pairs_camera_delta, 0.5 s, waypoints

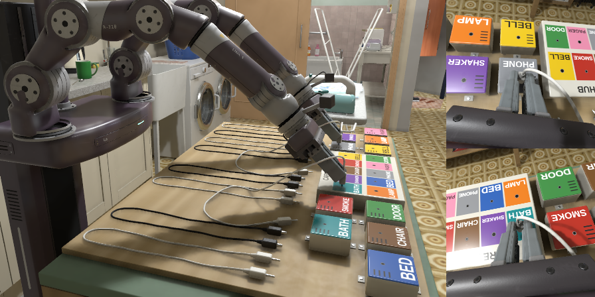R 240 50 821, 66 75 0, -33 30 -89, 12. L 312 -40 1086, 63 77 -8, -46 29 -84, 12. Base. Camera 390, 0 -95 -32

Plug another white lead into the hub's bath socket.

R: position x=+0 y=+20 z=+6 rotation rx=+0.5 ry=-0.5 rz=+1.4 grip=-12 | L: position x=-1 y=+21 z=+7 rotation rx=+0.5 ry=-0.5 rz=+1.4 grip=-12 | base forward=+0 left=+0 turn_left=+0.0
